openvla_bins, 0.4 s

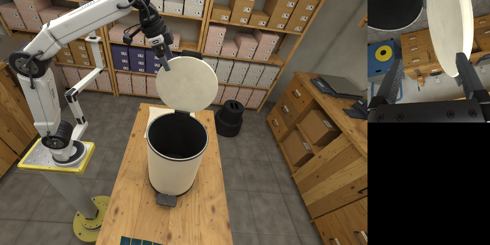R -52 -206 557, 31 58 75, 4 -80 60, 68. Camera 859, 12 -70 -71

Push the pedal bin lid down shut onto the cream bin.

157 79 134 137 157 105 255
